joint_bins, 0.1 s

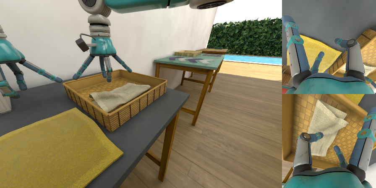R joints 90 28 -78 68 94 -85 51, 538 -72 103, -1 2 -100, 99 12 -1, 43, tips 0 -28 123, 97 0 108, 0 28 123, -96 0 109. L joints 92 43 -88 80 -81 79 62, 532 167 97, 0 1 -100, 99 14 0, 43, tips 0 28 124, 92 0 112, 0 -28 123, -95 0 109. Torso joints 397. Base. Head -25 28. Camera 159 -39 217, 80 -37 -46, -42 -91 0

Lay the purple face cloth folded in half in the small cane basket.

128 128 128 129 128 128 129 87 128 128 128 128 128 128 128 128 128 128 128 128 128 129 128 129 128 128 128 88 128 128 128 128 128 128 128 128 128 128 128 128 128 121 125 140 128 128
